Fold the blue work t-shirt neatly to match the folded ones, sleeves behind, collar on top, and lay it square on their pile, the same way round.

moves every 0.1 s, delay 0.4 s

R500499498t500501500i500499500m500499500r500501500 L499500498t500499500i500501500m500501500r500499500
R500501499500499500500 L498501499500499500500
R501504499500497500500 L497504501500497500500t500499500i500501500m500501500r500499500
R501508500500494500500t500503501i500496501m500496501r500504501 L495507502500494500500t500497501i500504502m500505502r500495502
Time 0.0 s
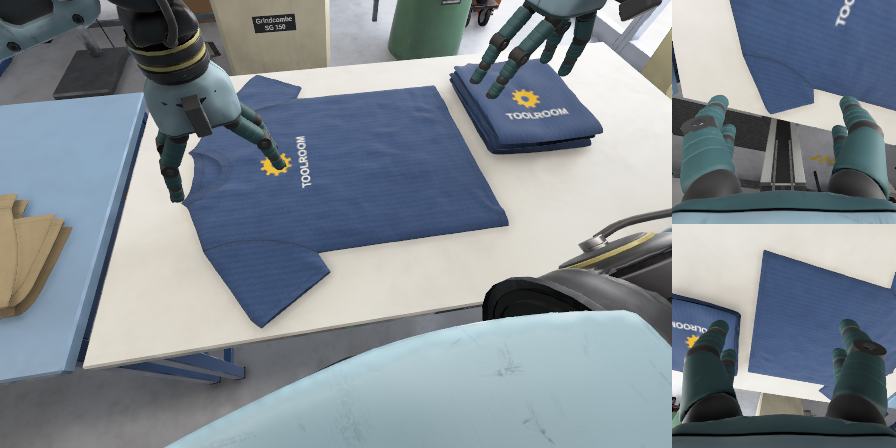C559 R568560353500600499408500460112t519434631i519566631m481566631r481434631e608515287 L465569315500600500592500540112t519566631i519434631m481434631r481566631e406526266

R502512500500491500500t500507502i500489503m500489503r500511503 L492510504500491500500t500492502i500512503m500512503r500488503
R502515500500489500500t500504501i500493502m500493502r500507502 L490512504500489500500t500496501i500507502m500507502r500493502
R503518500500487500500t500512503i500481504m500481504r500519504 L489514505500487500500t500488502i500520503m500519503r500481503
R504520500501486500500t500501500i500498500m500498500r500502500 L488516506501486500500t500501499i500498499m500498499r500502499
R504521501501485500500t500512501i500481501m500481501r500519501 L487518507501485500500t500491501i500513501m500513501r500487501
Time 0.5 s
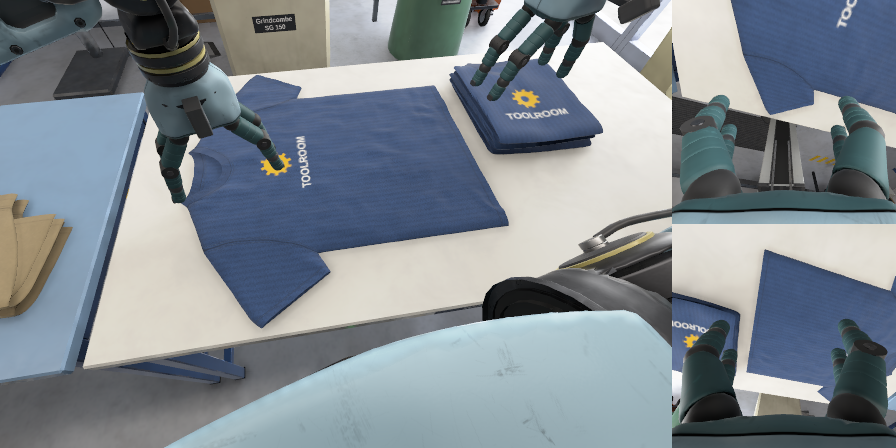C559 R569561353500600499409500458112t519436631i519564631m481564631r481436631e608516288 L464570315500600500591500542112t519564631i519436631m481436631r481564631e406526266

R505523501501483500500t500497497i500508496m500508496r500492496 L486520508501483500500t500502498i500493497m500493497r500507497
R505525501500482499500t500497497i500507496m500507496r500493496 L485522509500482500500t500495500i500506500m500506500r500494500
R505527501500481499500t500494498i500511497m500511497r500489497 L484523509500481500500t500487500i500519499m500519499r500481499
R506528502500480499500t500508501i500490501m500490501r500510501 L483524509500480500500t500499500i500500499m500500499r500500499
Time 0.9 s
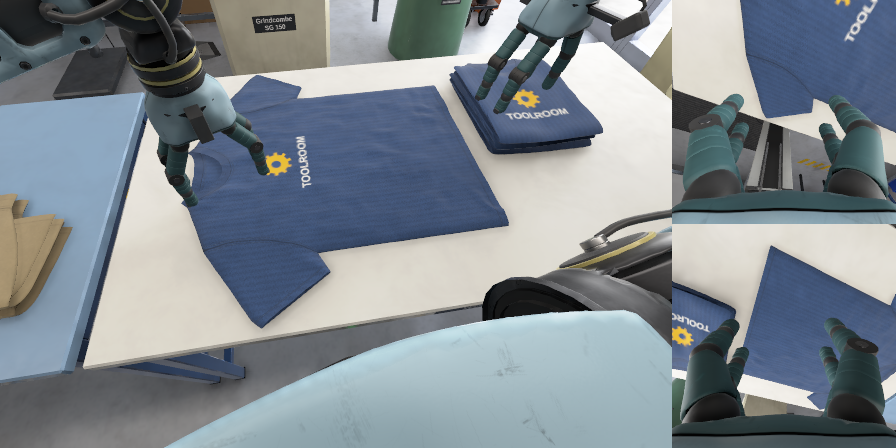C559 R570567353500600499416499446089t519445634i519550635m481550635r481450635e609520288 L461575317500600499584500554090t519555633i519450635m481449635r481551635e405528266

R506529502500480500500t500504500i500497499m500497499r500503499 L483524510501480500500t500492500i500510499m500510499r500490499
R506530502500479500500t500503499 L483525510501479500500t500506498i500490497m500490497r500510497
R506530502501479500500t500501499i500501498m500501498r500499498 L483525510501479500500t500502498i500497498m500497498r500503498
R506531502501478500500t500502500i500497500m500497500r500503500 L482526510500478500500t500491499i500513498m500513498r500487498
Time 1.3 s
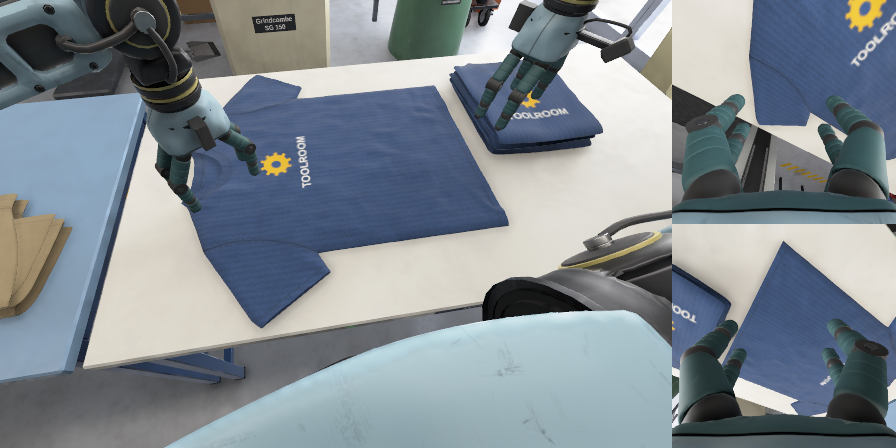C559 R572575354500600499428500431095t519443631i519555632m481555632r481445632e611525289 L456582321500600500572500569079t519549633i519455634m481454634r481546634e403531266

R507530502501478500500t500512500i500481500m500481500r500519500 L482526511500478500500t500497500i500504500m500505500r500495500
R507531501500479500500t500504500i500493500m500493500r500507500 L482525511500479500500t500485499i500521497m500521497r500479497
R507530501500479499500t500513500i500482499m500482499r500518499 L482525510500479500500t500501499i500494499m500494499r500506499
R506530502500479499500t500500499i500502499m500502499r500498499 L483524510501479500500t500499499i500496499m500495499r500505499
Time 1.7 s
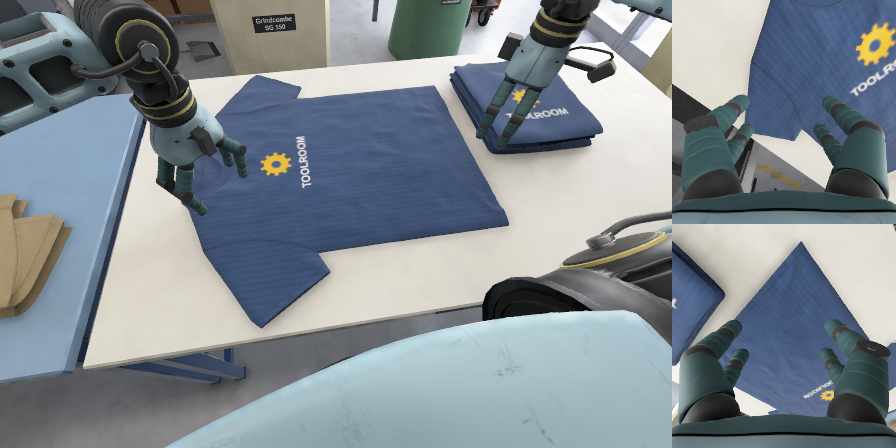C559 R574584356500600499445499416086t519449631i519551631m481551631r481449631e612529289 L451589324500600500555500584079t519549632i519454632m481454632r481546632e402535265

R506528502501480500500t500502500i500499500m500499500r500501500 L483524509501480500500t500503500i500491500m500490500r500509500
R506527502501481500500t500501500i500504500m500504500r500496500 L484523509501481500500t500499500i500498500m500498500r500502500
R505526501501482500500t500502500 L484522509500482501500
R505525501500482500500t500501500i500499500m500499500r500501500 L485521508500482501500i500501500r500499500
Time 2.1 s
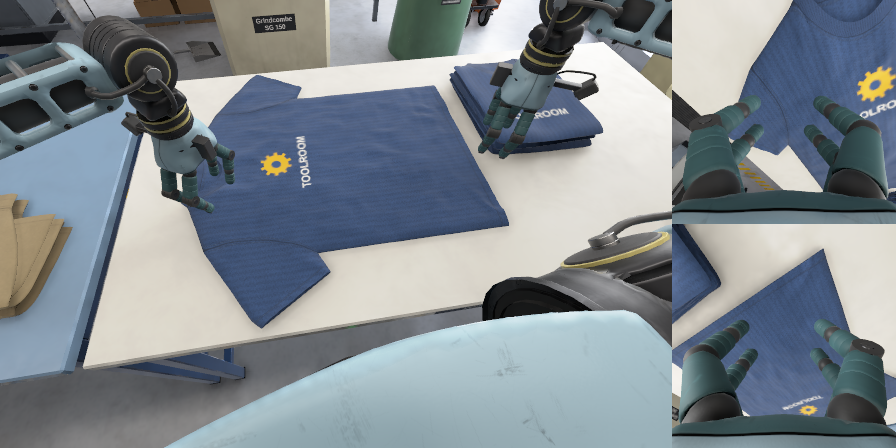C559 R576594357500600499466499406065t519457631i519538631m481538631r481462631e613531290 L446598328500600499534500594054t519538631i519468631m481468631r481532631e401538266

R504523501500484500500t500502500i500496500m500496500r500504500 L487519508500484500500t500497500i500505500m500505500r500495500
R504521501500485500500t500506500i500489499m500489499r500511499 L488518507501485500500t500491500i500514499m500514499r500486499
R504518501501487500500t500504500i500495500m500495500r500505500 L489515506501487500500t500495500i500507500m500507500r500493500
R503515500501488500500t500502500i500501500m500501500r500499500 L490513505501488500500t500499500i500499500m500499500r500501500
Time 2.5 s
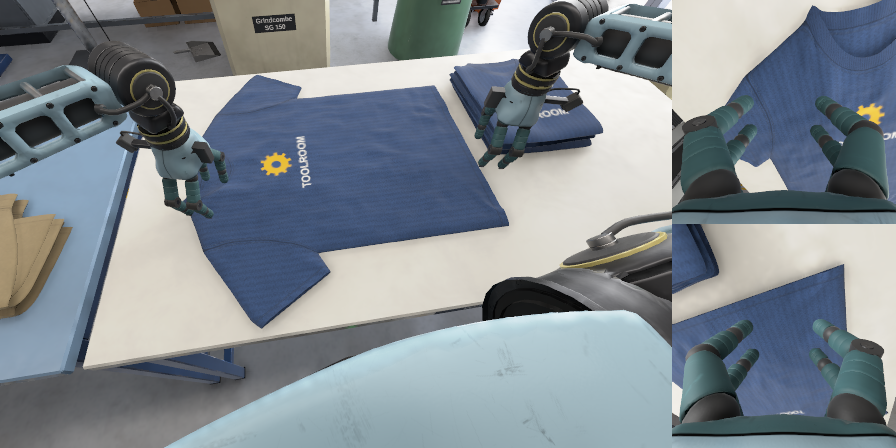C559 R578604358500600500488500401062t519460631i519538631m481538631r481462631e613534291 L441605331500600500512500599064t519540631i519461631m481460631r481540631e401542266

R503512500501490499500 L491511504500490500500
R502510500500492499500 L493509503500492500500
R502507500500495500500 L495506502
R501504499
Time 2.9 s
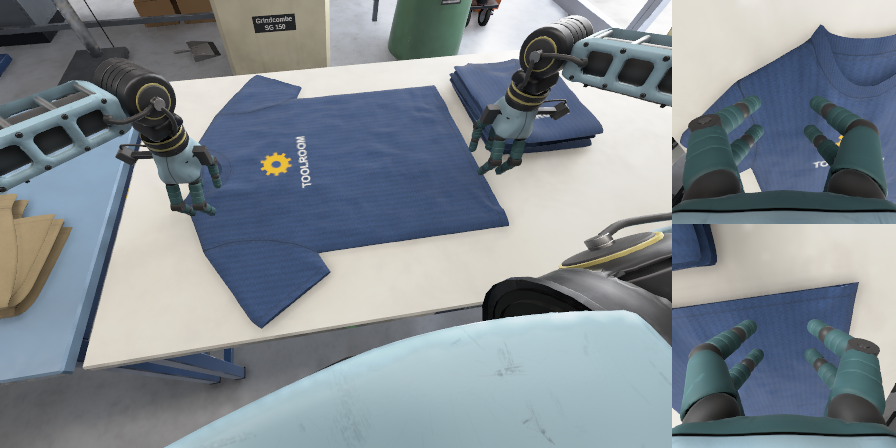C559 R579612359500600500507500400051t519465631i519531631m481531631r481469631e613538292 L436612334500600500493500600048t519534631i519469631m481469631r481531631e402545267

hold
L499500498501499500500
hold
hold
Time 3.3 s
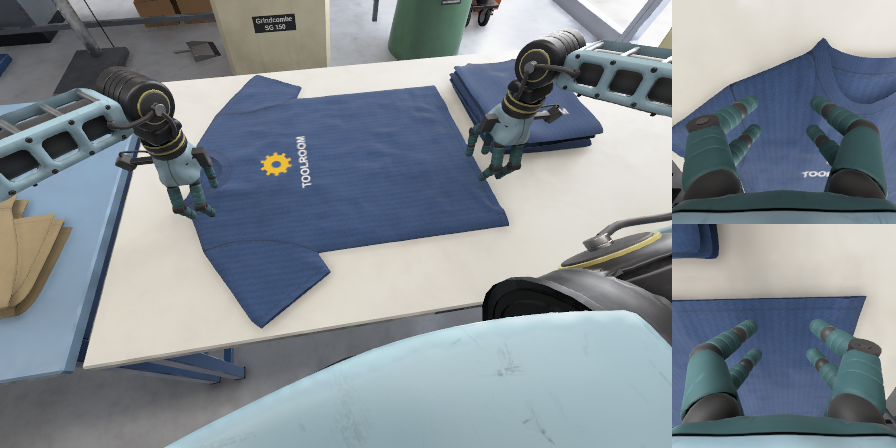C559 R580615359500600500515500401054t519465631i519535631m481535631r481465631e613539292 L434615336500600500485500599054t519535631i519465631m481465631r481535631e402547267

L500499499500500500500
hold
hold
hold
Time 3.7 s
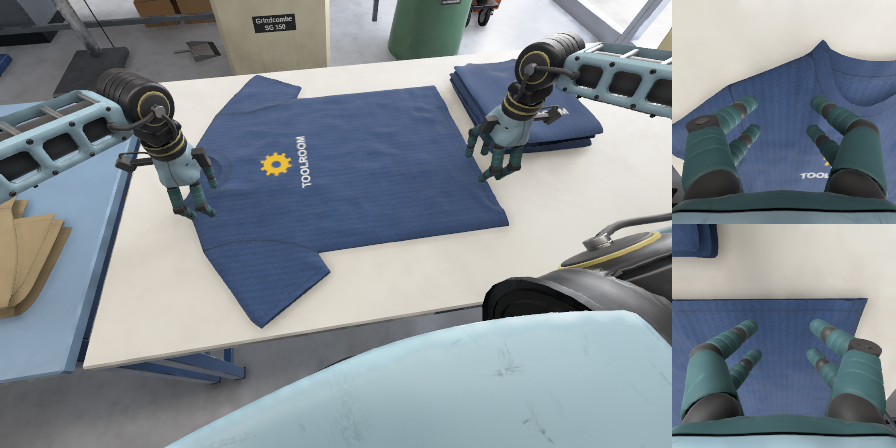C559 R580615359500600500515500401054t519465631i519535631m481535631r481465631e613539293 L434615336500600500484500599054t519535631i519465631m481464631r481535631e402547267

hold
R500498498 L499499498
R500498497 L499499497
hold
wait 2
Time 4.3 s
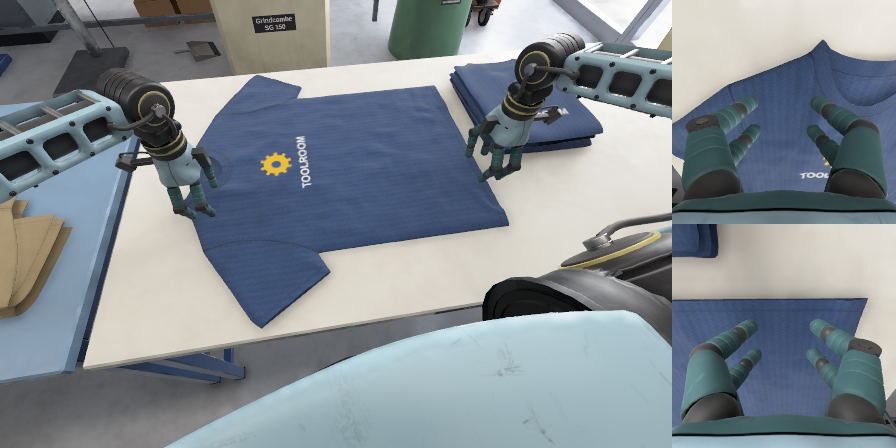C559 R580615359500600500515500401054t519465631i519535631m481535631r481465631e613539293 L434615336500600500484500599054t519535631i519465631m481464631r481535631e402547267

hold
R499502498 L500503498
R500506496 L500507497
R500512495 L500513495
R501515494 L501516494
R501518493 L501519493
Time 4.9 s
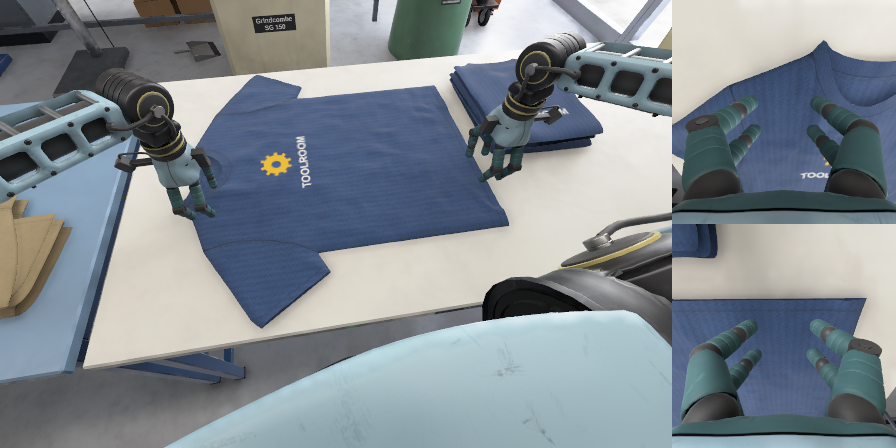C559 R580615359500600500515500401054t519465631i519535631m481535631r481465631e613539292 L434615336500600500484500599054t519535631i519465631m481464631r481535631e402547267

R501519493 L501519493
R501517494 L501518494
R500515495 L500515495
R500512496 L500512497
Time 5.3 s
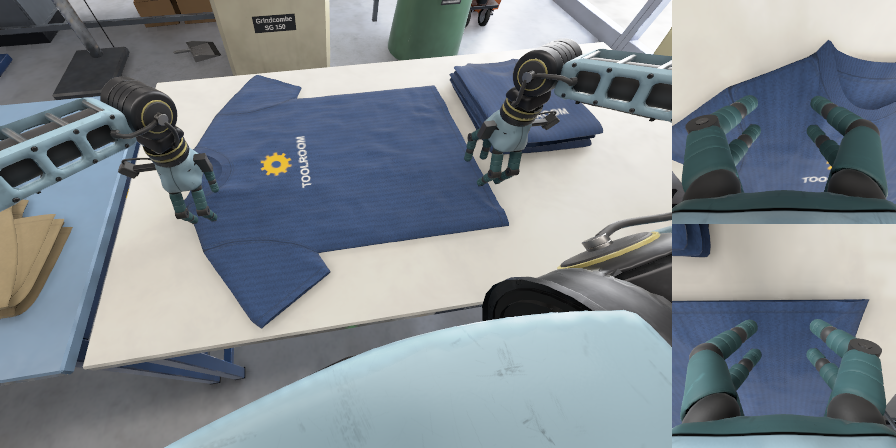C559 R580618358500600500515500401054t519465631i519535631m481535631r481465631e613539292 L434618335500600500484500599054t519535631i519465631m481464631r481535631e401548267

R500509498 L499509498
R500507499 L500508498
R500506499 L500507499
R500505499 L500506499
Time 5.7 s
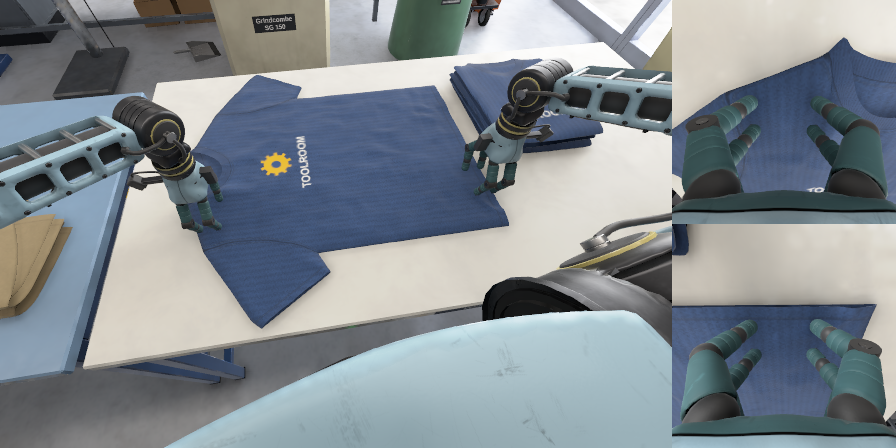C559 R581624356500600500515500401054t519465631i519535631m481535631r481465631e613540293 L435624333500600500484500599054t519535631i519465631m481464631r481535631e401551266

R500505498 L500505499
R500504498 L500504499
R499503498 L499504498
R499502499
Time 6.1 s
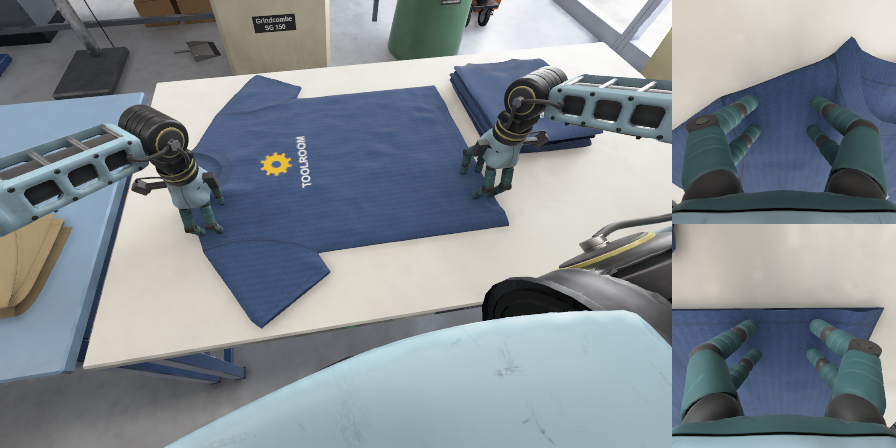C559 R581627356500600500515500401054t519465631i519535631m481535631r481465631e613542293 L435627333500600500484500599054t519535631i519465631m481464631r481535631e402552266

R499502499 L499502498
hold
hold
Ri500501500r500499500
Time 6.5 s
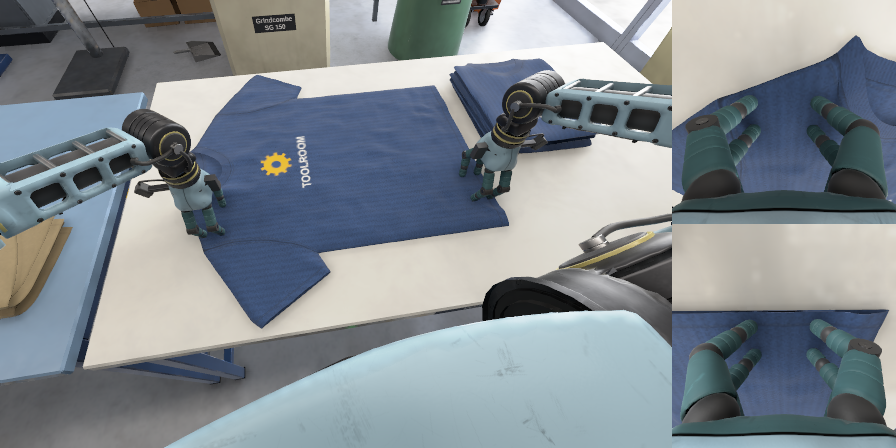C559 R581629356500600500515500401054t519465631i519535631m481535631r481465631e613543293 L435629333500600500484500599054t519535631i519465631m481464631r481535631e402553266

Rt500499500m500501500
hold
Lt500500501
Rt500504500i500495500m500495500r500505500 Lt500496500i500506500m500506500r500494500
Rt500510499i500485498m500485498r500515498 Lt500489498i500517497m500516497r500483497
Rt500516496i500476494m500475494r500524494 Lt500482496i500526494m500526494r500474494
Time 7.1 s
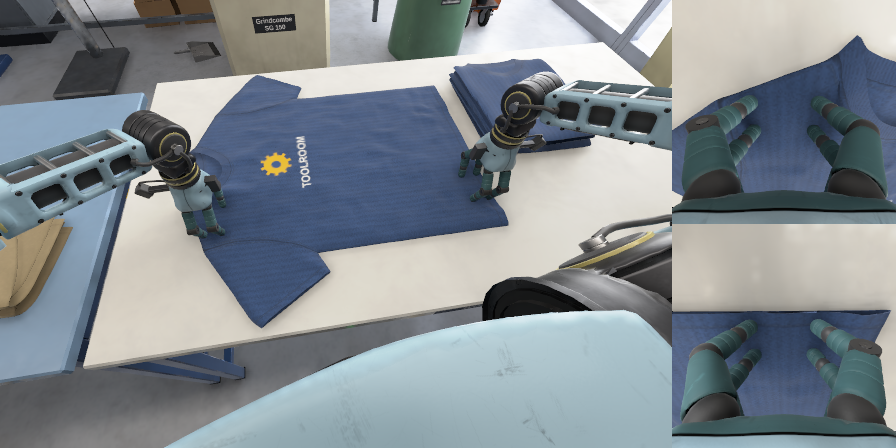C559 R581629356500600500515500401055t519465631i519535631m481535631r481465631e613544294 L435629333500600500484500599055t519535631i519465631m481465631r481536631e402553267

Rt500514497i500479495m500479495r500521495 Lt500485497
Rt500508498i500489497m500489497r500511497 Lt500493499i500511497m500511497r500489497
Rt500498501i500504501m500504501r500497501 L500500499t500503502i500495502m500496502r500504502
Rt500490503i500515504m500515504r500485504 Lt500510503i500484505m500484505r500516505
R500499498t500489503i500517504m500517504r500483504 Lt500512503i500481505m500482505r500518505
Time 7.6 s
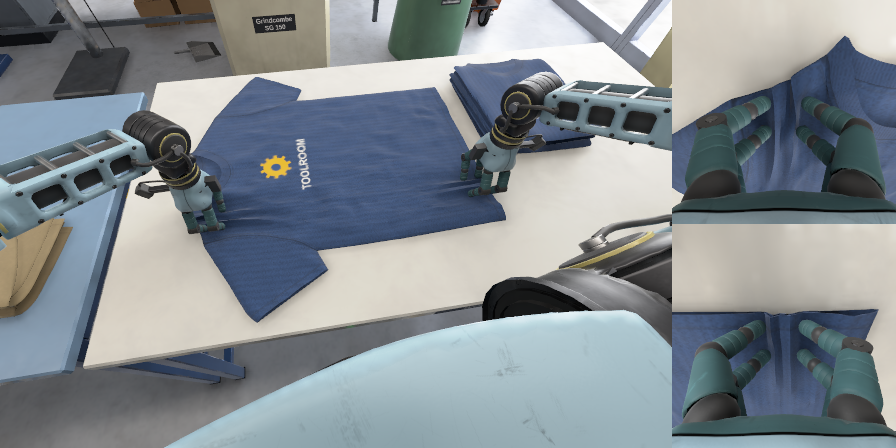C559 R581630356500600500515500401021t519479628i519516627m481515627r481484627e613544293 L435629333500600500484500599018t519520628i519486627m481485627r481515627e402553266

Rt500490502 Lt500511502
Rt500493501i500507501m500508501r500492501 Lt500509501i500492501m500490501r500510501
Rt500495501i500505501m500505501r500495501 Li500495500m500492500r500507500
Rt500497500 Li500496500m500493500r500506500
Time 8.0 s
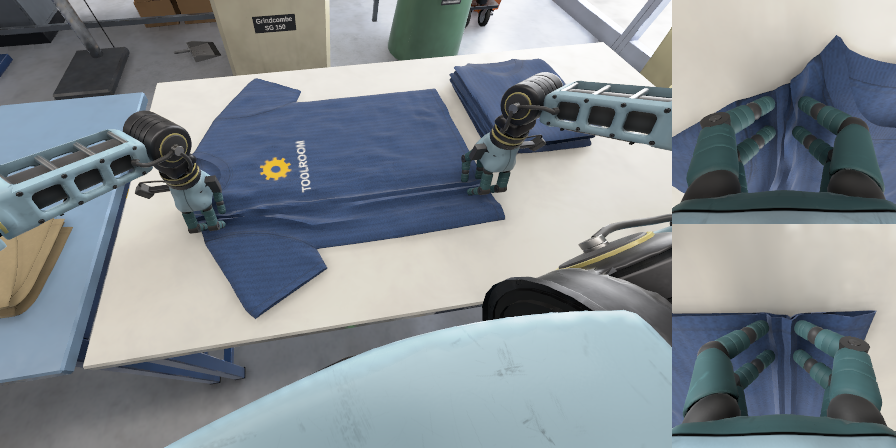C559 R581629356500600500515500401031t519475630i519521629m481521629r481479629e613544294 L435629333500600500484500599028t519524630i519480630m481479629r481521629e402553267

Rt500504499i500495499m500495499r500505499 Lt500497499i500505499m500505499r500495499
Rt500513497i500482496m500482496r500518496 Lt500487498i500520496m500520496r500480496
Rt500521494i500470490m500470490r500530490 Lt500476493i500534487m500534488r500466488
Rt500520494i500471489m500471489r500529489 Lt500473491i500537483m500537483r500463483
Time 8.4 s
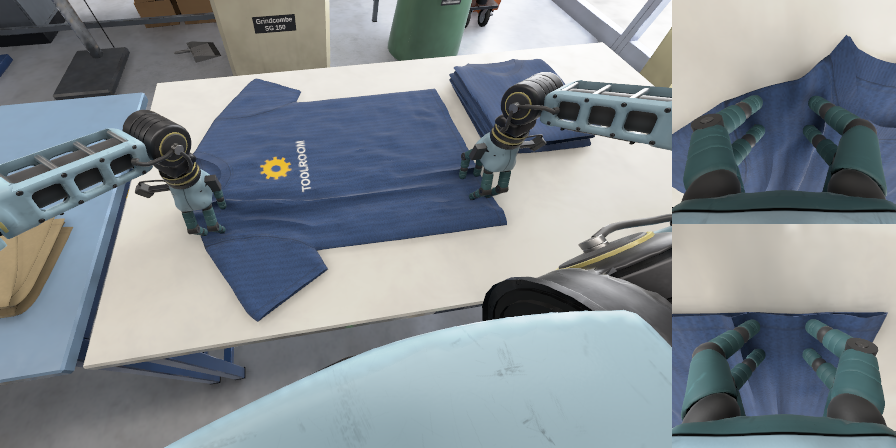C559 R581629356500600500515500401048t519467632i519531631m481530631r481469631e613543294 L435629333500600500484500599048t519533631i519469631m481469631r481531631e402553267

Rt500512498i500484495m500484495r500516495 Lt500483494i500523490m500523490r500477490
Rt500503501i500497501m500494499r500506499 Lt500494500i500506500m500510498r500490498
Rt500502501i500500502m500496500r500505500 Lt500496500i500504500m500508498r500492498
Rt500497502i500506503m500503502r500498502 Lt500501502i500495503m500499501r500501501
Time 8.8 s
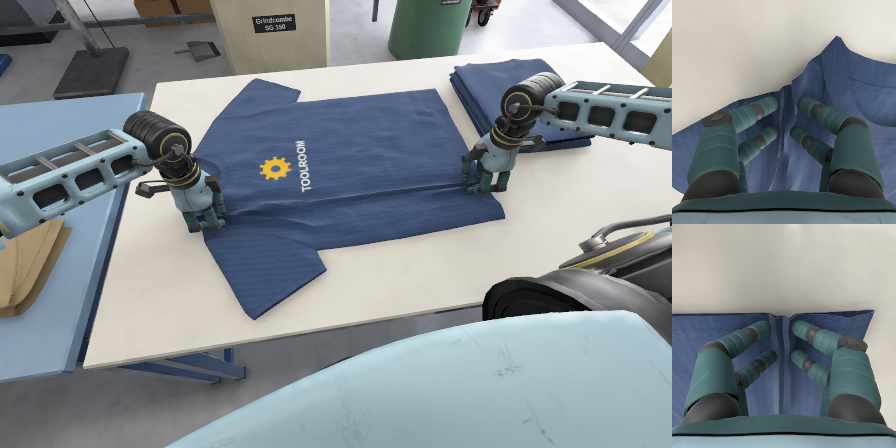C559 R581630356500600500515500401012t519483627i519511626m481511626r481489626e613544293 L435629333500600500484500599008t519516627i519492625m481490625r481509625e402553267

Rt500492502i500513504m500511503r500490503 Lt500508503i500485505m500489504r500511504
Rt500490503i500515504m500513503r500487503 Lt500510503i500482505m500485504r500515504
Rt500491502m500512502r500487502 Lt500510502i500483503m500485503r500515503
Rt500493501i500508501m500510501r500490501 Lt500508502i500490502m500488502r500513502
